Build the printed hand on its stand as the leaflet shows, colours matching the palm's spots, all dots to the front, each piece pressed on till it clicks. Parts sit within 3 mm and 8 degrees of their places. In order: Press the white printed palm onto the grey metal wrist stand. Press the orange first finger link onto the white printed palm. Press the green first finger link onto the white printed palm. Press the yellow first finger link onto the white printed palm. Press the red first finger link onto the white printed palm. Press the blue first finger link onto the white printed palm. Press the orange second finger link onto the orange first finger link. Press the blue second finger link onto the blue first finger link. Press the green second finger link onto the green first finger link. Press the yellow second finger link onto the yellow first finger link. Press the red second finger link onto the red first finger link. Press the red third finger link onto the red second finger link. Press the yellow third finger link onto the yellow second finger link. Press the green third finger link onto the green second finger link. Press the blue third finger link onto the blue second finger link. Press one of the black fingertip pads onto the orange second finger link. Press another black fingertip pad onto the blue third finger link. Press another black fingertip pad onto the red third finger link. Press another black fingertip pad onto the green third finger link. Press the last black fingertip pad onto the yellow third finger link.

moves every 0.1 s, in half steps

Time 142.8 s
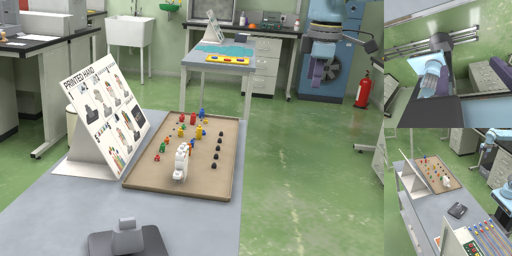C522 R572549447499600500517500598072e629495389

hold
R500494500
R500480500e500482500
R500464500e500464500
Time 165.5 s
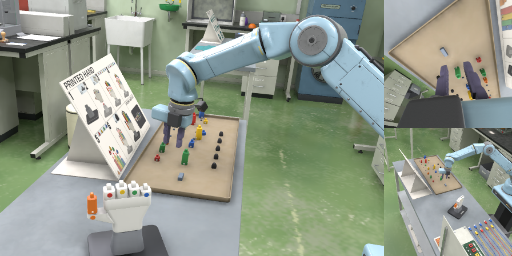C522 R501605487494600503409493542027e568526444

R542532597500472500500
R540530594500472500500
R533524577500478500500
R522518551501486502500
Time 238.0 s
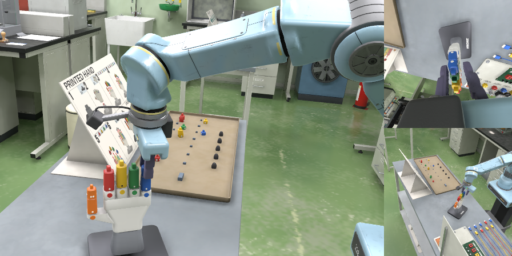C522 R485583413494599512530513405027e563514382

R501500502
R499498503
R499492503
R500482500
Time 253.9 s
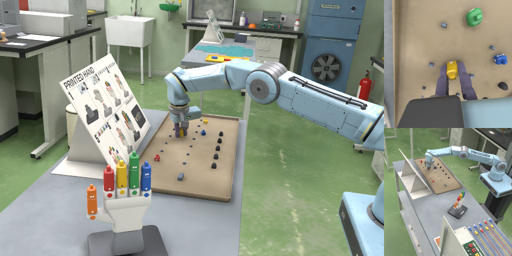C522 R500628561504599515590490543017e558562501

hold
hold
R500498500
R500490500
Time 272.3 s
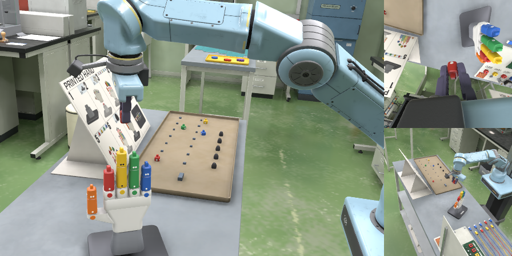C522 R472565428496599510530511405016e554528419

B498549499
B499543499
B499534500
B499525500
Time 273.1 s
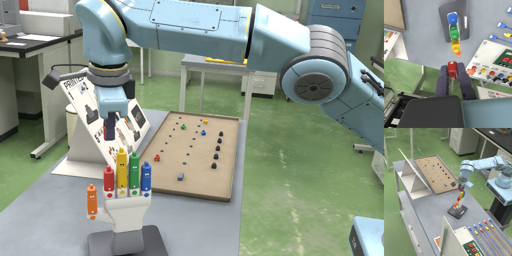C522 R469565409496599510530511405016e551528396

hold
hold
hold
R501500493
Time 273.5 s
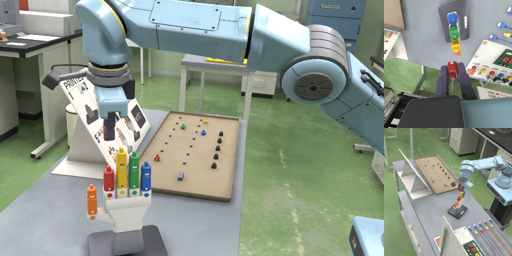C522 R469565409496599510530511405016e551528396

R501504487501498502500
R502526488
R500550496
R500552500
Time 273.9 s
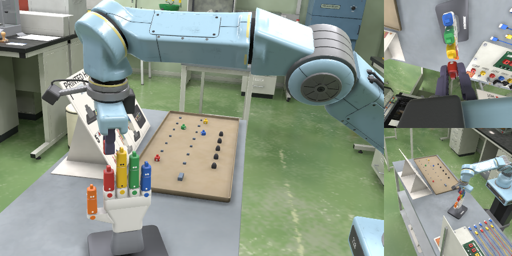C522 R469572407495599511531511406016e552527393

R500540500498500501500
R500524500
R498512501
R500508500
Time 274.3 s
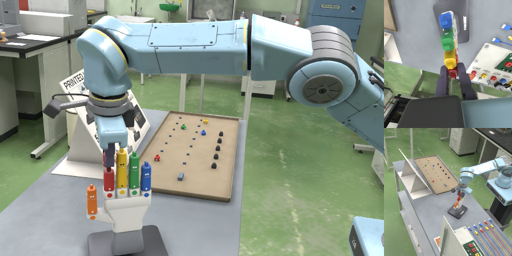C522 R469577407495599510531511405016e552528392

R502510499
R500516500
R500522500
R500522500
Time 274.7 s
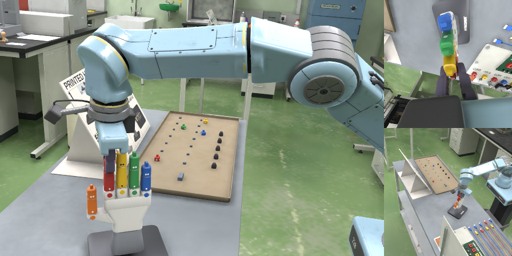C522 R469580407494599510530511405016e552528391

R500524500
hold
R500522500
R500510500
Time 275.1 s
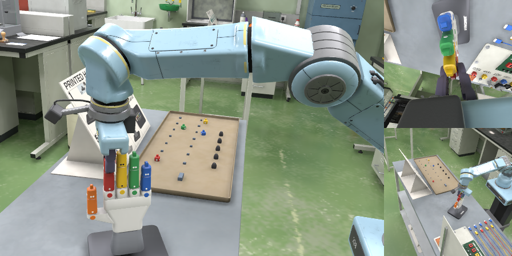C522 R469580407494599510531511405016e552528391

R500496500
R500492500
hold
hold
R500492500500500500511
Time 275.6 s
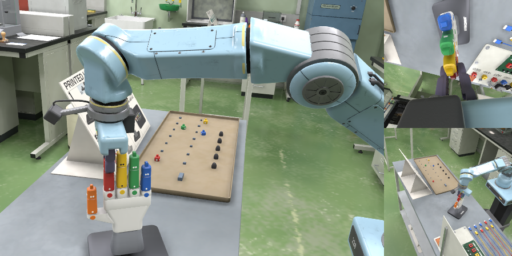C522 R469580407495599510531511405016e552528391

hold
hold
hold
hold
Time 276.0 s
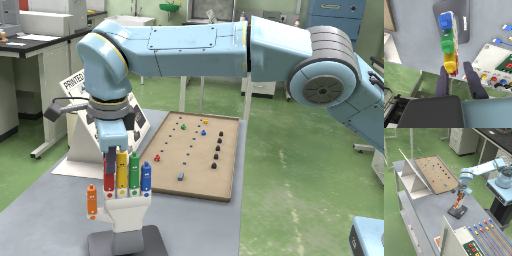C522 R469579407495599510531511405028e552528391

R501500502
R500496504
R499488503
R499478503
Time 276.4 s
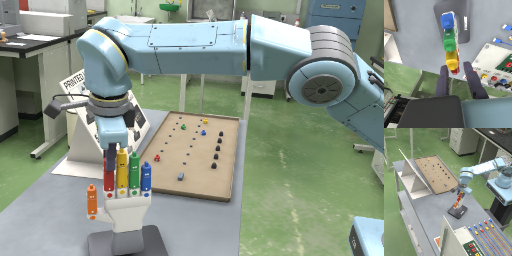C522 R469577408495599510531511405028e552528392

R502456514500498500500
R506438534500496500496
R510454570499488498500
R512488597498478496500
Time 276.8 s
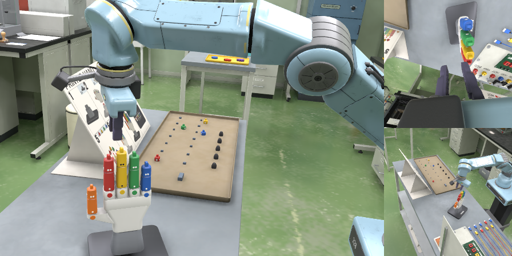C522 R471567419495599509537510408024e553525398

R510518609498472496500
R512536608499470498500
R514550603499470498500
R512556599499470498500
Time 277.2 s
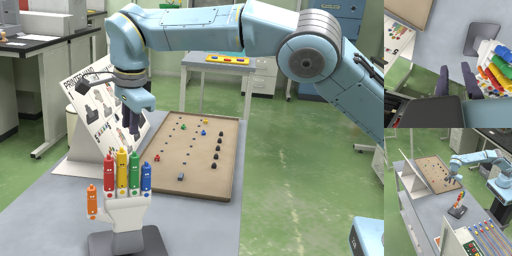C522 R473576442495600507558509419024e553523410

R513560595499470498500
R513566595499470498500
R512568593499470498500
R511568591499468498500
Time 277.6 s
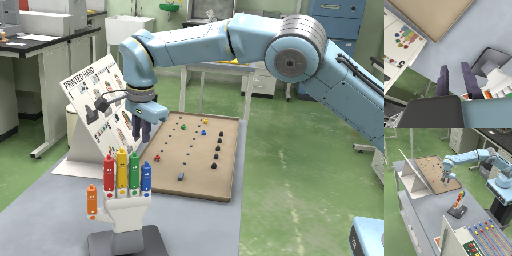C522 R476590463495600506575508435024e551526423

R511568591497468499500
R511568591497468499500
R512566593499468498500
R512566593499468498500
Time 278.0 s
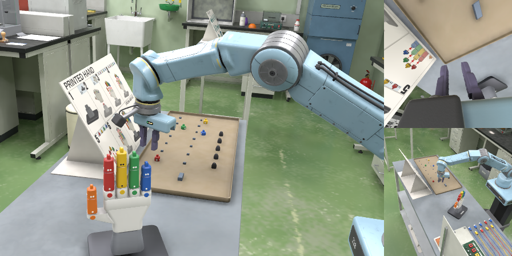C522 R479605484495600504589506455024e548535438

R511564596498470501500
R512558597498470501500
R513550597500470500500
R511540591500472500500
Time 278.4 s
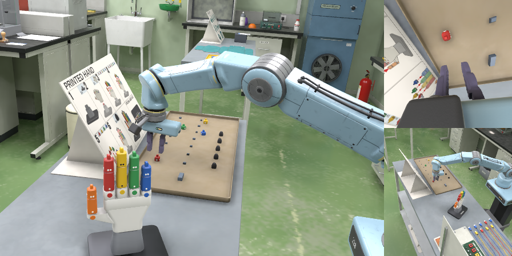C522 R481617505495600502597505477024e548549455

R508524569498480501500
R506510543500488500500
R502502519500494500500
R501500506
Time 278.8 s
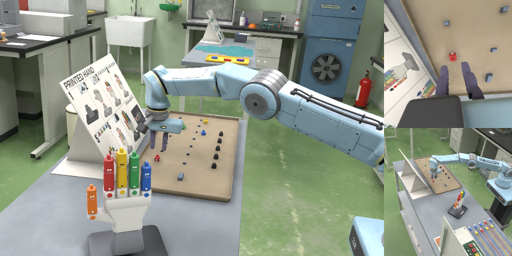C522 R482620513495600500599505486024e549560464

hold
hold
R498520501501502502500
R496538502501504502500
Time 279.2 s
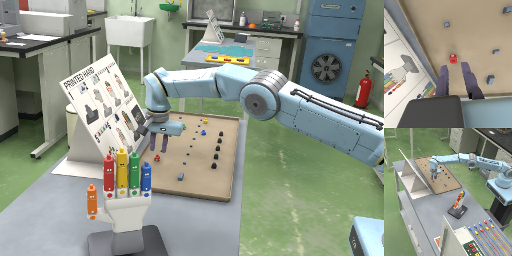C522 R482623513494600501599506485024e549560464

R498540501500504500500
R500532500
R504520498
R504508498
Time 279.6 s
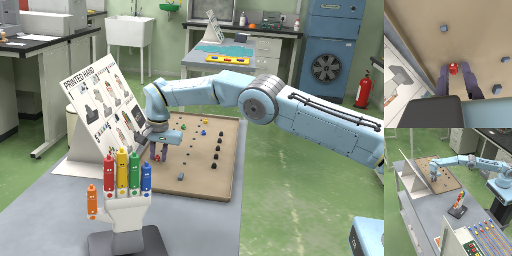C522 R482628513494600501598506483024e549563464

hold
R502500499500500500476
hold
R502500499
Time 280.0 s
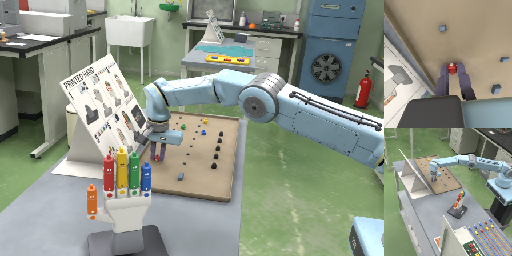C522 R483628513494600501598506483016e549562464

hold
hold
hold
R500498500
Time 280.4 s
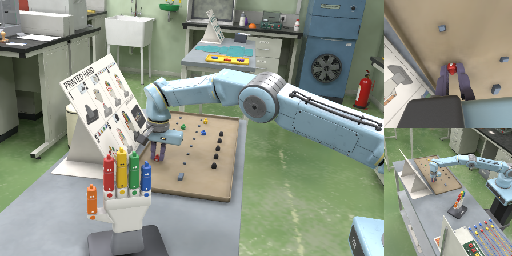C522 R483628513494600501598506483015e549562464

R500490500
R499478494
R495464463500506500500
R490450426499514498500
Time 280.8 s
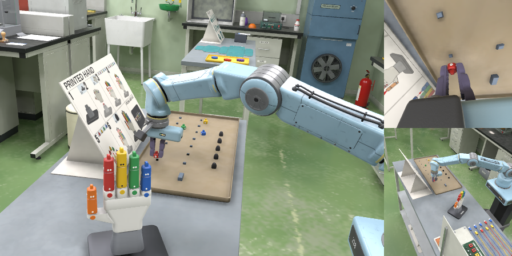C522 R482622508494600501598506480015e549557461

R487438405499520498500
R488434401499526498500
R489432398499530498500
R487434399499532498500
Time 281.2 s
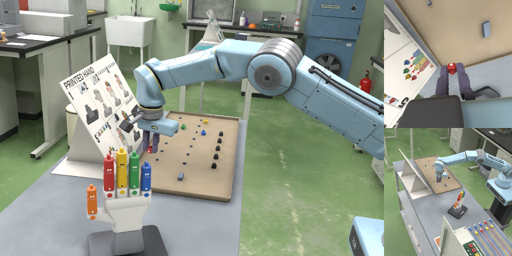C522 R479608485495600501592505460015e548540445

R487432399499532498500
R487430399499532498500
R487432399499532498500
R487436399499532498500
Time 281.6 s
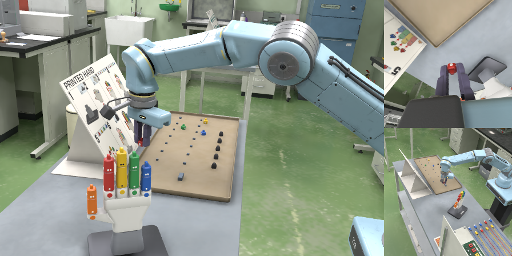C522 R476593463496600502579504439015e550529428

R487436399499532498500
R488434396500532500500
R487436394500532500500
R486440393500534500500
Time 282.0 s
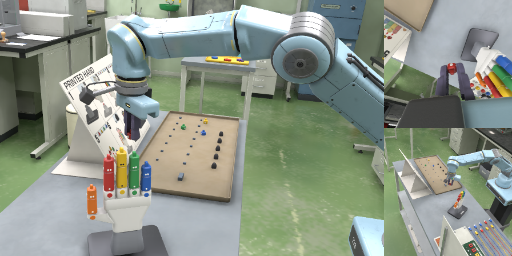C522 R474578440497600502561503421015e552525414

R486446393499534498500
R486450393499532498500
R484458393500530500500
R486466397500530500500
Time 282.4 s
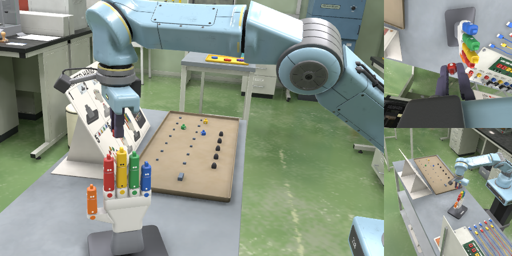C522 R470568416498600502539503408015e551526403

R490482422500522500500
R494494450500514500500
R497498477
R499500494
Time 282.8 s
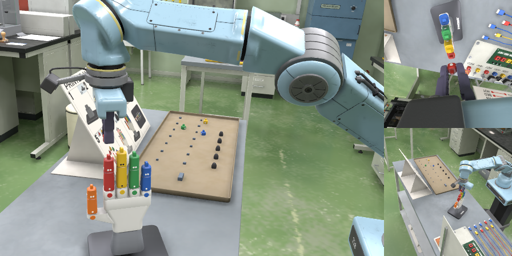C522 R469566406498600502531503405015e550529398

hold
hold
R500520500
R501538502503500501500
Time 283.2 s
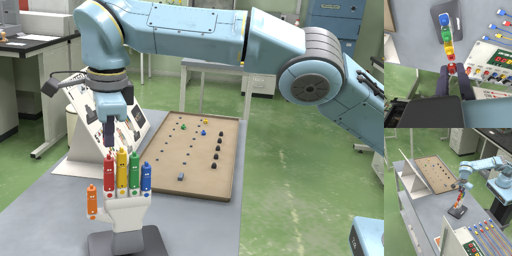C522 R469569406498600502531503405015e550529397

R500532500
R500514500
R501508502
R500510500
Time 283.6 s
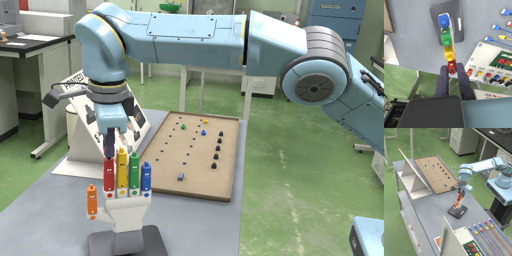C522 R469573406498600503531504405015e551529396

R500514500
R500520500
R500520500
R500524500
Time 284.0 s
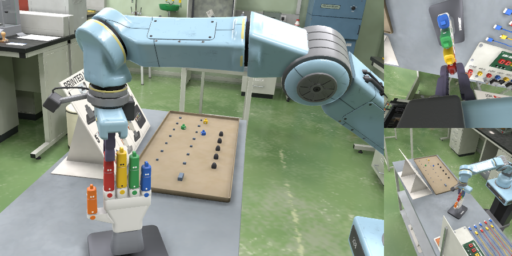C522 R469575407497600503531504405015e551528395

R500526500
R500522500
R500508500
R500494500
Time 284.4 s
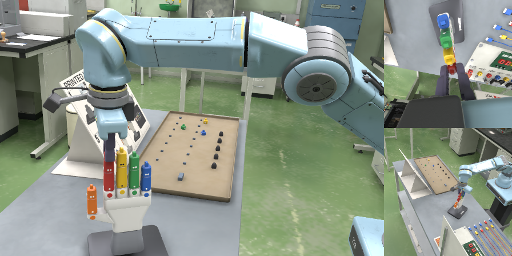C522 R469575406498600503531503405015e551528395

R500492500
hold
hold
R500492500500500500510
R500492500500500500508
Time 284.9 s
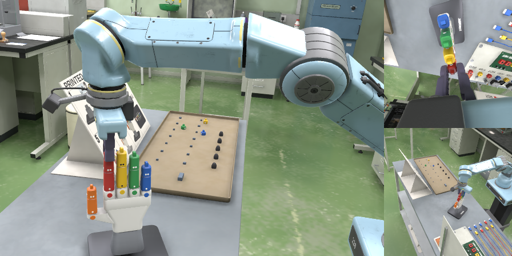C522 R469574407498600503531504405018e551529395

hold
hold
hold
R499498503
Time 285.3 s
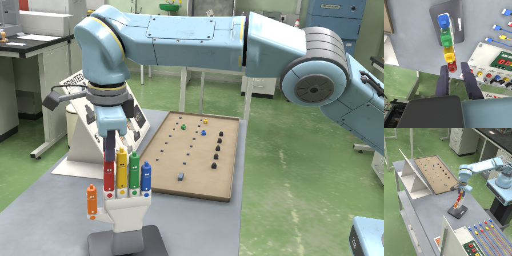C522 R469574407498600503531504405023e551529395

R499492503
R499484503
R507476521
R517472556
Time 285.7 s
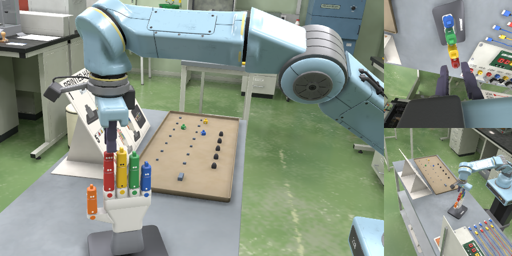C522 R470570410498600503531504405023e551528397

R527484587502496499500
R532508604502488499500
R532530610504484498500
R534538614506480498500
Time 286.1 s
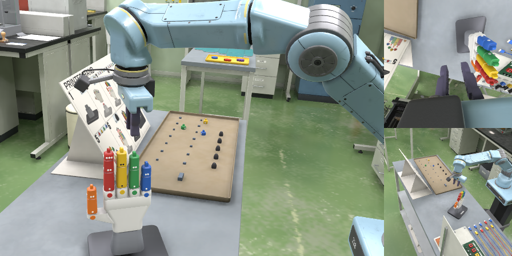C522 R477572433499600505540506408023e555521405

R534542609505478496500
R534546609503478497500
R533548612506476498500
R534548609506476498500
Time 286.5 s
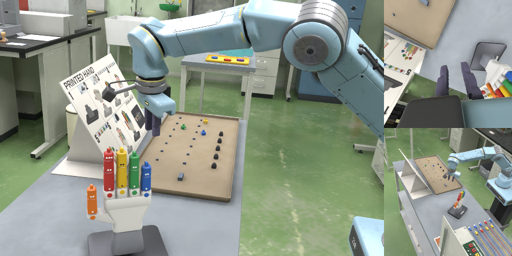C522 R485583458500600509556508417023e556519415

R533548608505476496500
R533548608504476494500
R533550608505476496500
R533550608505476496500
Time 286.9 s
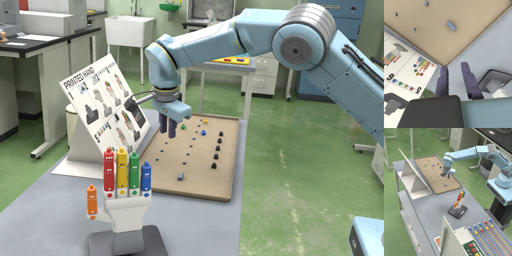C522 R492594482501599513570508429023e555521427

R534548609505474496500
R531548607505476496500
R534548609504476494500
R532546610504476494500
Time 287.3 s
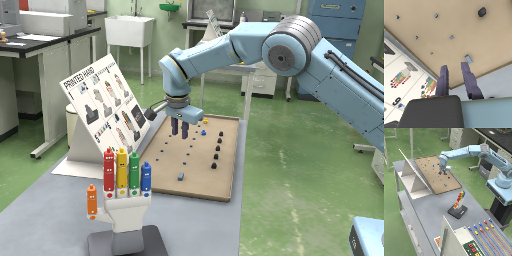C522 R500605506503599516583507444023e554528443

R532544610505476496500
R534544609505476496500
R534542609504476494500
R536540613504474494500
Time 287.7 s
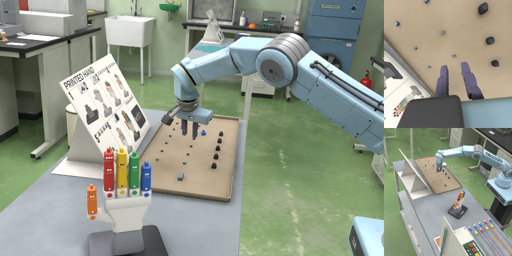C522 R507614531504598520592504462023e556539460

R535534611504476494500
R533528608504478494500
R526520591504480494500
R520510566503486497500
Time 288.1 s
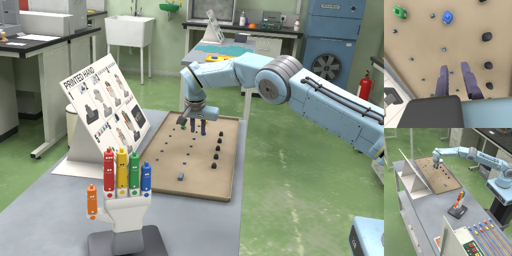C522 R514619552505597523597500477023e560554476

R511502536502494499500
hold
hold
hold
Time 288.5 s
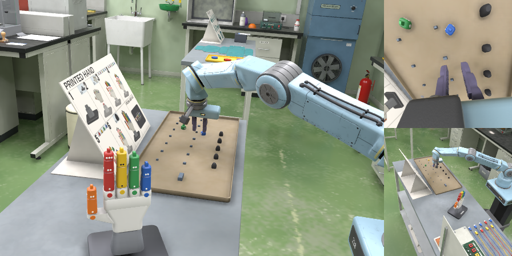C522 R515619555505597524598500478023e562558480

R500500500
hold
hold
R501500502
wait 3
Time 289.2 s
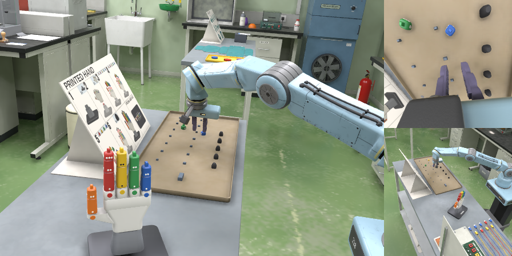C522 R515619556505597524598500478023e562558480

B500496500
B500486500
B501472500
B502459499
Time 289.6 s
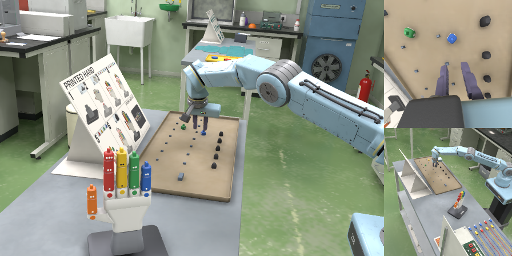C522 R516619561505597524598500478023e563558486

R499502503 B501450499
B501445499
B502446500
B502450500
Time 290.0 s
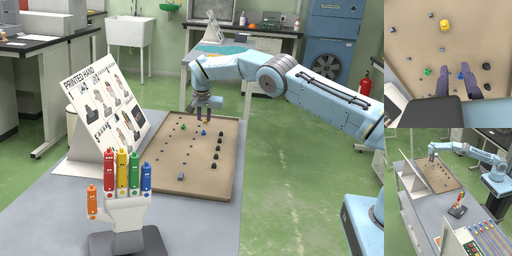C522 R520620585505597524598500478023e567558509

B501458499
B501470499
B501484500
hold
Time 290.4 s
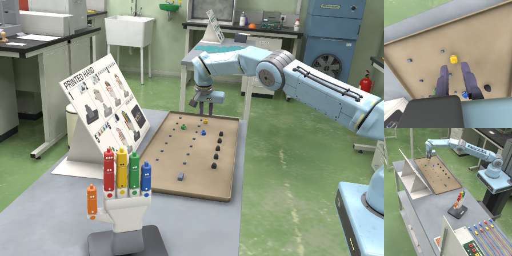C522 R522620600505597523598500478023e569558524

hold
hold
hold
hold
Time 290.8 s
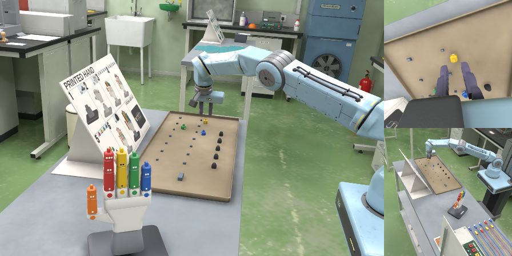C522 R522619599505597524598500478023e569558523

hold
R500512500
R502524499500502500500
R501532502
